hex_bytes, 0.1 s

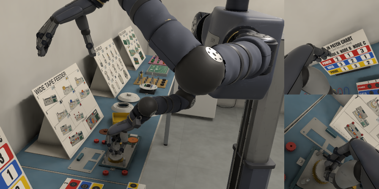R -51 653 1117, 0 100 0, -98 0 19, 8, tips 15 35 124, 24 57 125, 6 58 125, -10 42 58, -22 41 53. L -168 197 801, 0 100 0, 99 0 10, 96, tips 15 12 123, 21 -106 124, 4 -106 125, -13 -107 122, -28 -104 102. Base. Camera 699, 3 35 94, 100 -7 0

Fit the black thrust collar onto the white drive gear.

802801830800800800FFF800800800800800800800800800800800800800800800800800800800800800000800800800800800800800800800800800800800800800800800800
